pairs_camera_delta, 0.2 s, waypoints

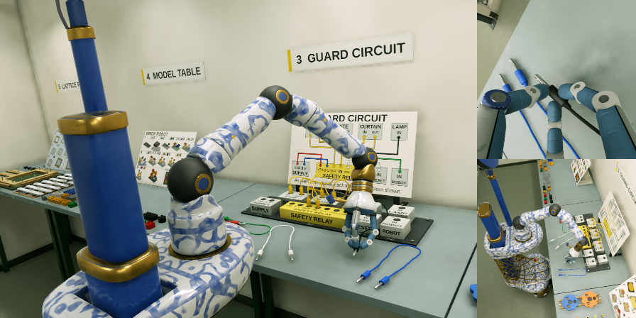R 337 240 1117, -16 96 -25, 47 29 83, 14, tips 0 -19 145, 13 4 146, -13 4 145. Base. Camera 1322, -12 -96 -24

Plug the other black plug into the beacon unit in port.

position x=+25 y=-91 z=+16 rotation rx=+12.6 ry=+3.3 rz=-6.5 grip=-14 thumb thumb_x=+0 thumb_y=+1 thumb_z=+0 index index_x=-7 index_y=-1 index_z=-3 middle middle_x=+7 middle_y=-1 middle_z=-3 | base forward=+0 left=+0 turn_left=+0.0
